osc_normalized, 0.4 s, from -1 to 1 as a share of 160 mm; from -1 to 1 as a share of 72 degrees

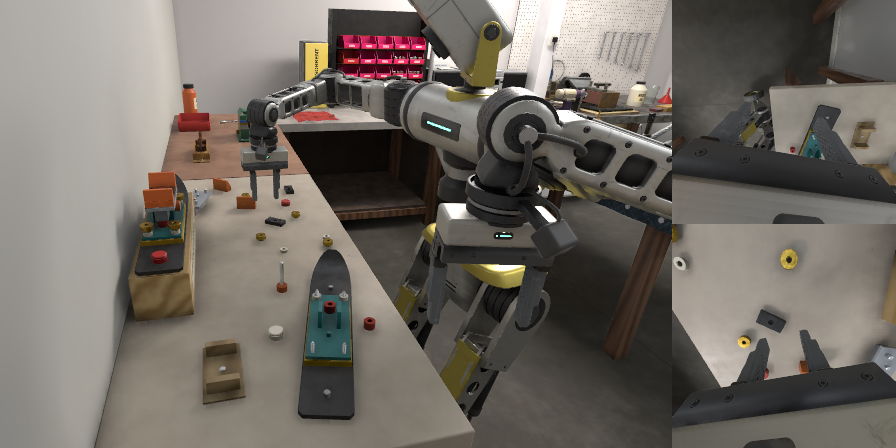R 351 -365 80, 0 1 -100, 99 -13 0, 44. L 333 391 217, 0 0 -100, 90 -43 0, 88. Base. Camera 663 697 514, -40 -81 -42, -91 42 3

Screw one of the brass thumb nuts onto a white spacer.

[0.033, -0.672, -0.019, -0.003, 0.003, 0.040, 0.20, 0.000, 0.000, 0.000, 0.000, 0.000, 0.000, -0.60, 0.000, 0.000, 0.000]
